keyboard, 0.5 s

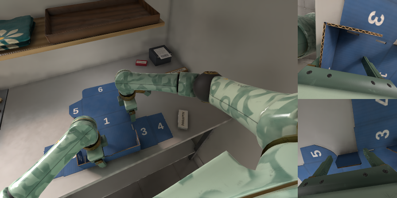R -90 585 398, -1 100 3, 32 4 -95, 95. L -200 608 202, -1 100 2, -38 -3 92, 94. Base. Camera 621, 0 78 63, 100 0 0

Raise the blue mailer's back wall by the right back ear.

R> d1 r2 i3 j1 x35 L> x1
